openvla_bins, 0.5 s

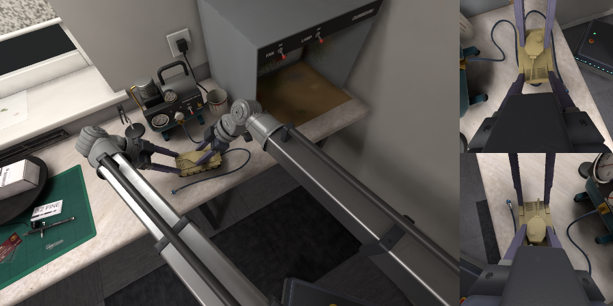R -98 9 678, -58 46 67, -8 -85 52, 40. L -176 31 680, 66 25 71, 25 82 -52, 51. Camera 646, -8 -51 -85

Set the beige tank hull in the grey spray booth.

127 128 128 128 128 128 173 128 128 128 128 128 128 139
